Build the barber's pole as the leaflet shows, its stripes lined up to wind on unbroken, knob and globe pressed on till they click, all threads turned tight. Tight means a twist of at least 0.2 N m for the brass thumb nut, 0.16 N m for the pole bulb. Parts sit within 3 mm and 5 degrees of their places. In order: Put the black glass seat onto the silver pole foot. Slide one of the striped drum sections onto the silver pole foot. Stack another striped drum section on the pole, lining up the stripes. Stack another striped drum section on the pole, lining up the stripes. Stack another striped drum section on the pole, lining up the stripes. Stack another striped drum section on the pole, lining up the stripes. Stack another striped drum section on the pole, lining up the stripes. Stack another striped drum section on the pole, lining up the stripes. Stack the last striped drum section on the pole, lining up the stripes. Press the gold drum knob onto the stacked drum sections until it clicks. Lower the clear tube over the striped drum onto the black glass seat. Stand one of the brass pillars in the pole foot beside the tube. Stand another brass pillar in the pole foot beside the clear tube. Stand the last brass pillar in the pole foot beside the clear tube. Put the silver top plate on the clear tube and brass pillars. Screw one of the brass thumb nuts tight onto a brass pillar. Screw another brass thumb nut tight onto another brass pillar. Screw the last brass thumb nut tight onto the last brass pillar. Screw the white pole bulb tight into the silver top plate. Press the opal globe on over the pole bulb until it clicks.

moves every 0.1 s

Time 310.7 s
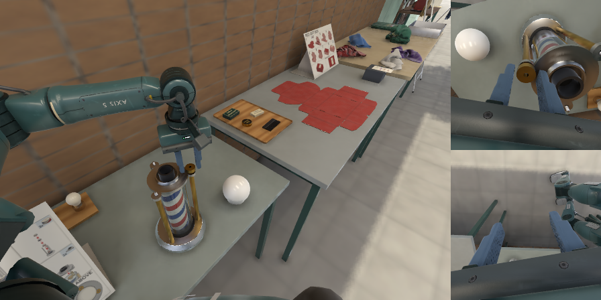C541 R601564270500600500454500411064e604482200 L479601347500600501410500456032e408549321 E522541

L500500500500440500500
L500500500499440500500e500500500
L500500500499440500500
L500500500500441500500
L500502500500458500500
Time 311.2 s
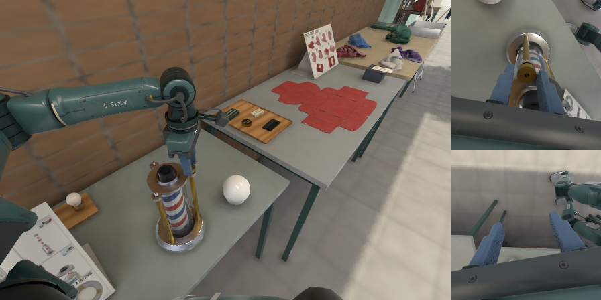C541 R601564270500600500454500411064e604482200 L479601347500600500498500400032e408550321 E522541

L500503500500481500490
L500503500
hold
hold
hold
L500501501500518500500
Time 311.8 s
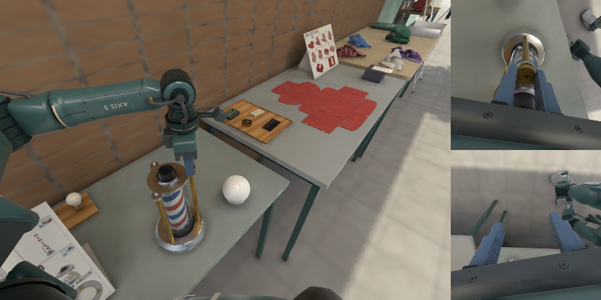C541 R601564270500600500454500411064e604482200 L479602347500600500515500401025e408550321 E522541

L500501501500542500500e501496501
L500502501500556500500
L500502501500560500500
L500502501500561500500
L500502501500561500500
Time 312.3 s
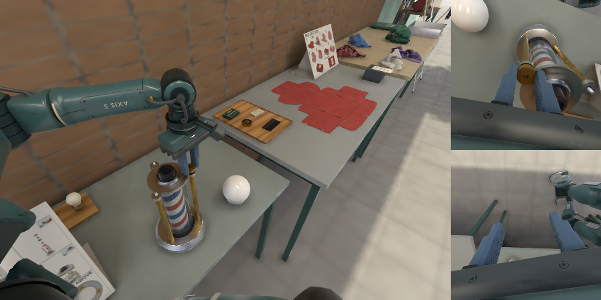C541 R601564270500600500454500411064e604482200 L479601347500600500429500429025e408549321 E522541

L500502501500561500500
L500502501500561499500e500498500
L500502501500561499500
L500502501501561500500
L500502501501562500500
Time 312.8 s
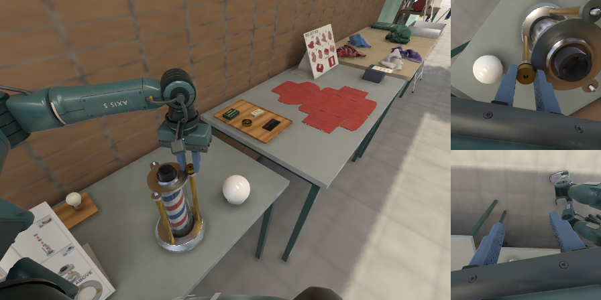C541 R601564270500600500454500411064e604482200 L479601347500600500405500530025e408549321 E522541

L500502501500562500500e499497500
L500502501500561500500
L500502501500561500500
L500502501500561499500
L500502501500560499500
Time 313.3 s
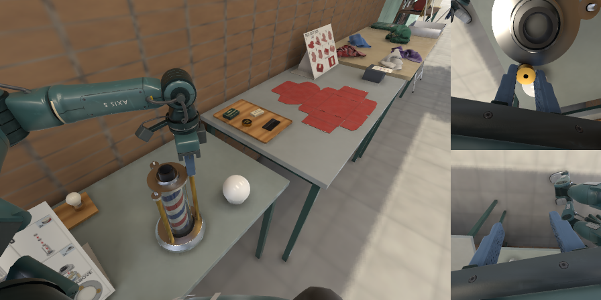C541 R601564270500600500454500411064e604482200 L479601347500600500484500599025e408548321 E522541

L500502501500561500500
L500502501501561500500e500498500
L500502501501561500500
L500502501500561500500
L500502501500561500500
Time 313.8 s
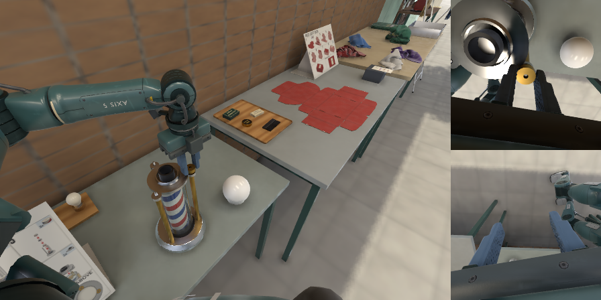C541 R601564270500600500454500411064e604482200 L479602347500600501581500559025e408548321 E522541

L500502501500561500500
L500502501500561500500e499496500
L500502501500560500500
L500502501500549500500
L500502501500534500500
